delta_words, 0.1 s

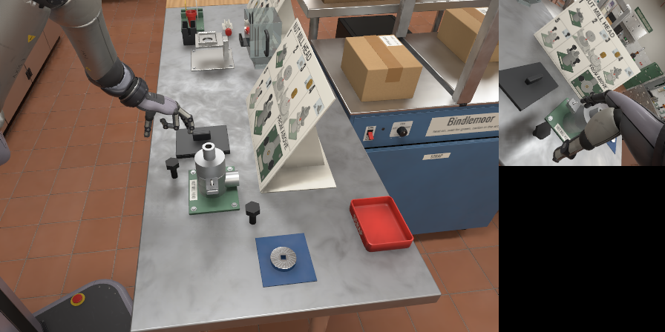R -193 536 702, 0 100 1, 98 0 20, 81, tips 13 -9 104, 20 87 105, 6 88 106, -8 34 55. Base. Camera 1491, -1 68 73, 100 1 0

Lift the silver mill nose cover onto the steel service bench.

R right 32 up 19 near 14 cw 1t500500500i500500500m500500500r500500499
